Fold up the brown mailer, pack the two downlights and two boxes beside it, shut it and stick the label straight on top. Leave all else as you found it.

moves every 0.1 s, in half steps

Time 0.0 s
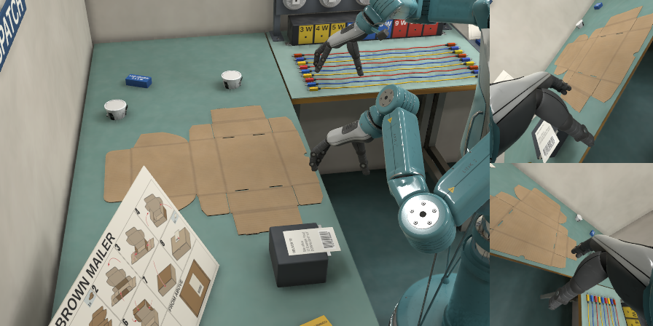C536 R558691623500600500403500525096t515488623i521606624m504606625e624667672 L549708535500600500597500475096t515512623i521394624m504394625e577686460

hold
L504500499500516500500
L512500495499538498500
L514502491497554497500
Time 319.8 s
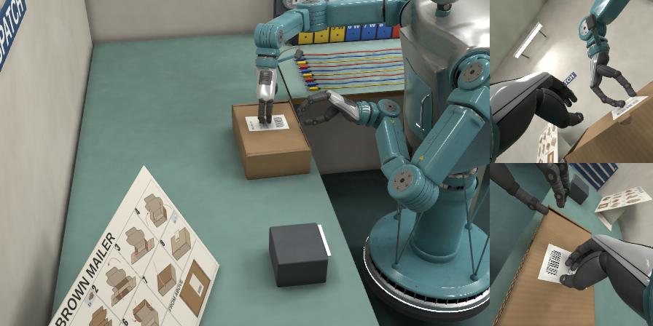C536 R510723617503599513477513403020t515529625i521564625m504564625e546682696 L534711597410542486541591507025t515473624i521433625m504433626e594724533

R500516502m500501500
Ri500502501
R501508504e500494502
R501500504m500503501
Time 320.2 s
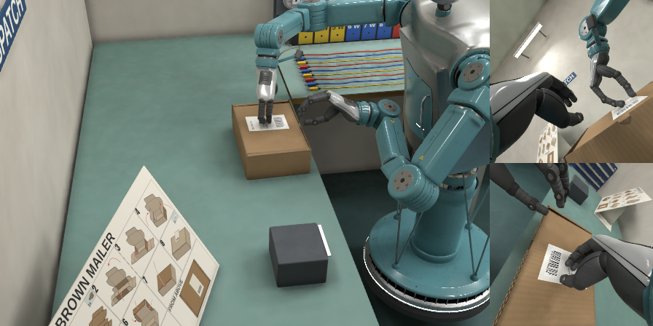C536 R510723617503599513477513403020t515529625i521564625m504564625e546681696 L534712598410542486541591507025t515473624i521433625m504433626e594724533

R509488504i500503501m500502501
R523474506m500500501
R535474506i500501500m500499500
R546494507i500499500
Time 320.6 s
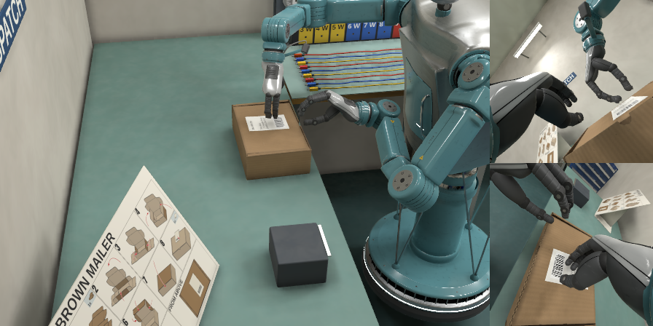C536 R515719618503599513477514404021t515529624i521566626m504565626e546679699 L534711598410542486541591507025t515473624i521433625m504433626e594724533

R537514507
R518524502
R504522501
R500516498
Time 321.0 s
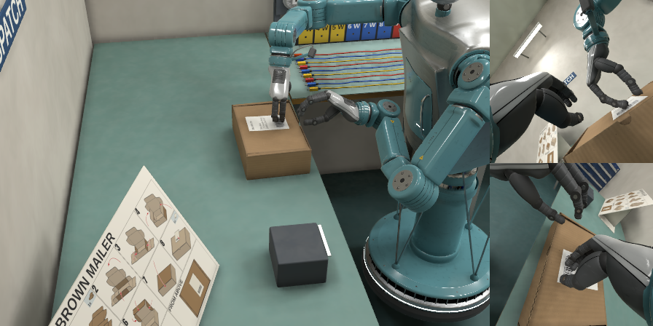C536 R519723619503599513477514404021t515529624i521565626m504565626e547682702 L534712597410542486541591507025t515473624i521433625m504433626e594724533

R500512500
R500514500
R500516502i500501500
Ri500502500m500501500
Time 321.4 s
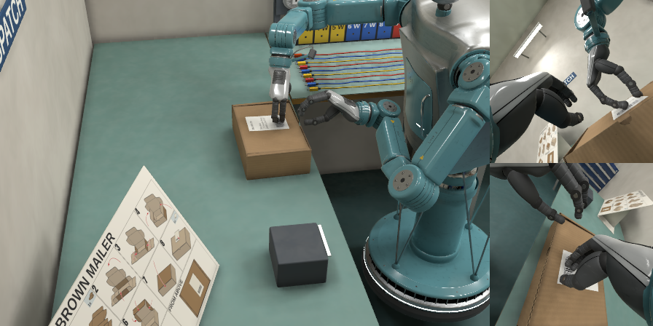C536 R519723618503599512477512403019t515529624i521562625m504563625e547682702 L534711597410542486541591507025t515473624i521433625m504433626e594724533

hold
Ri500504501m500502501
Rm500503501
hold
Ri501505502
R499508504t500494500i501511501m500509501
R499500504t500489500i501519501m500517501
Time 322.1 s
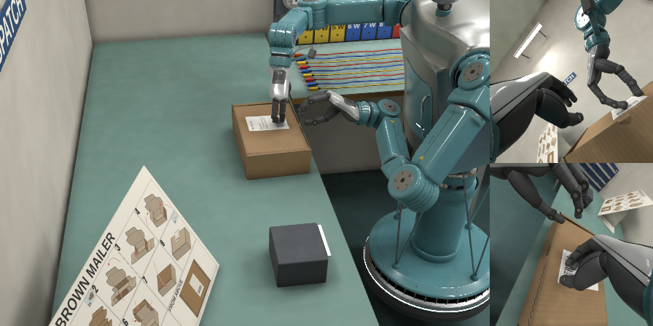C536 R519723619503599513477513403026t515526625i521566625m504567624e547682702 L534712598410542486541591507025t515473624i521433625m504433626e594724533

R499476504t500484500i500526500m500524500
R497446505t500484500i500529498m501525499
R492428523i499511499m500511500e499458512
R486430550i500498500m500499500
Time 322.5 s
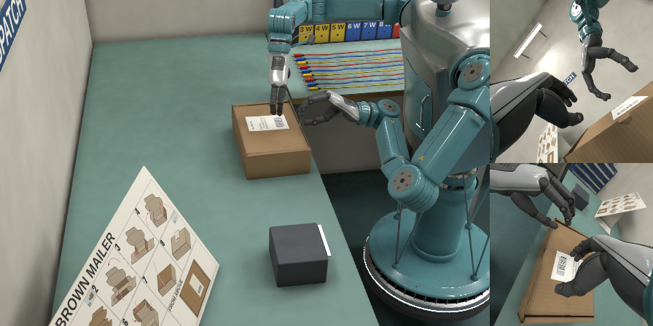C536 R518712622503599513477514404068t515509625i521593624m504592625e547677703 L534711597410542486541591507025t515473624i521433625m504433626e594724533

R478444573i500492502m500494501
R476462585i500494501
R474472584
R477478579
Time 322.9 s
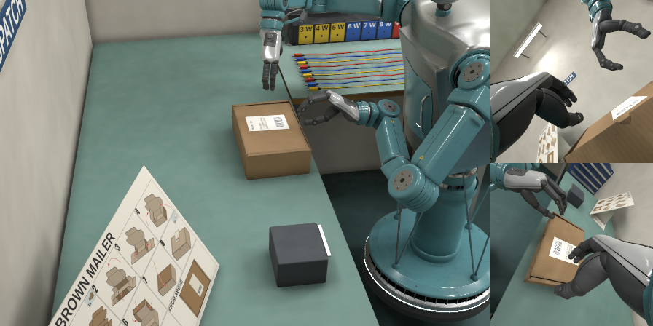C536 R513704640503599513477513403063t515507625i521586625m504586625e550674714 L534712598410542486541591507025t515473624i521433625m504433626e594724533

R482486557
R492494527
hold
hold
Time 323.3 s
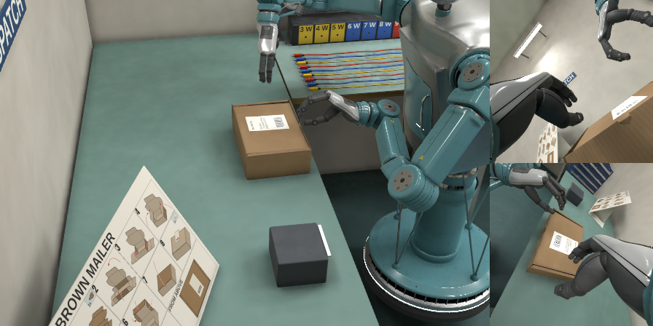C536 R511702645503599513477514404063t515507625i521585625m504586626e552673718 L534712597410542486541591507025t515473624i521433625m504433626e594724533

hold
hold
hold
hold
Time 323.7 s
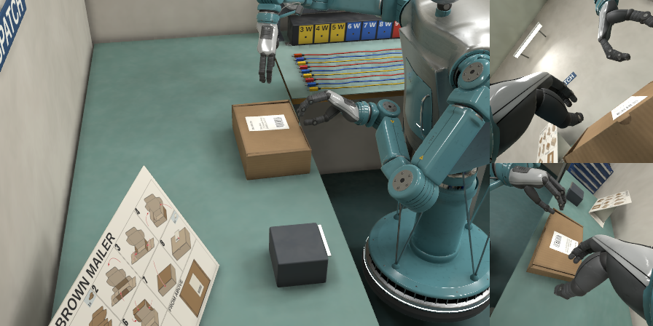C536 R511702645503599513477514404063t515507625i521585625m504586626e551673718 L534712598410542486541591507025t515473624i521433625m504433626e594724533

hold
hold
hold
hold
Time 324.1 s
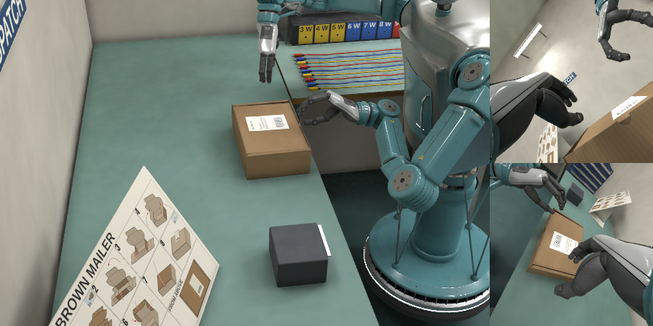C536 R511702645503599513477514404063t515507625i521585625m504586626e551673718 L534712598410542486541591507025t515473624i521433625m504433626e594724533

done
